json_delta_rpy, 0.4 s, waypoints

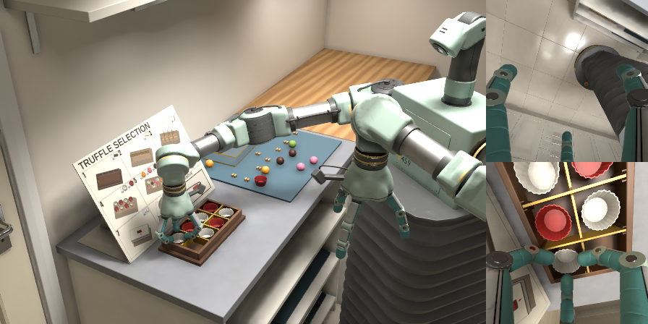R 650 -266 886, -1 0 -100, 13 99 0, 34, tips 0 -27 132, 20 12 133, -21 12 133. L 409 194 1158, 0 0 -100, 0 -100 0, 142, tips 0 82 147, 71 -41 147, -71 -41 147. Base. Camera 946 860 1786, -34 -79 -50, -92 40 0

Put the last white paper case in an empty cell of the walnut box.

{"right": {"position": {"x": -0.3, "y": -0.1, "z": -0.6}, "grip": 0.28, "thumb": {"thumb_x": 0.0, "thumb_y": -1.9, "thumb_z": -0.1}, "index": {"index_x": 4.0, "index_y": 2.0, "index_z": 0.0}, "middle": {"middle_x": -2.5, "middle_y": 1.9, "middle_z": 0.1}}, "left": {"position": {"x": 0.0, "y": 0.1, "z": 0.0}, "rotation": {"roll": 0.0, "pitch": 0.1, "yaw": 0.0}}, "base": {"forward": 0.1, "left": 0.1, "turn_left": 0.0}}
